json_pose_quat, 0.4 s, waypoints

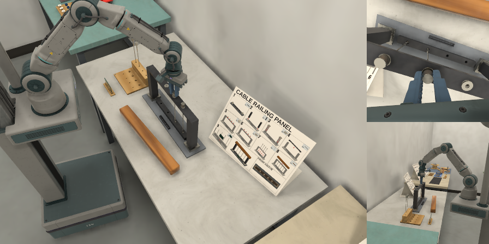R 610 -139 244, 0 0 -100, -61 80 0, 16. Base. Camera 350 -1079 1220, 19 60 -77, 95 -31 0
{"arm": {"position": [0.610, -0.139, 0.244], "rotation": [0.001, 0.319, -0.948, 0.001], "gripper": 0.016}, "base": [0.000, 0.000, 0.000]}

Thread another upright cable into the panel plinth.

{"arm": {"position": [0.611, -0.139, 0.244], "rotation": [0.001, -0.110, -0.994, 0.001], "gripper": 0.007}, "base": [0.000, 0.000, 0.001]}
